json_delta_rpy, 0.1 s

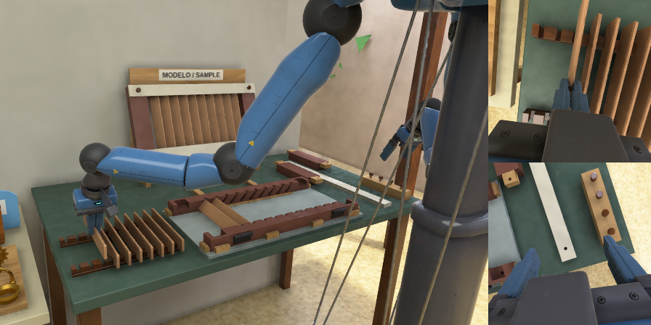R 420 -389 181, 52 0 -85, 0 -100 0, 94. L 409 657 67, 34 5 -94, 12 -99 0, 6. Base. Camera -603 728 558, 86 -42 -30, -43 -90 5

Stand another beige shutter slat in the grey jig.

{"left": {"position": {"x": 1.8, "y": -14.9, "z": 6.7}, "rotation": {"roll": 1.5, "pitch": 0.2, "yaw": 0.0}, "grip": 0.00}}
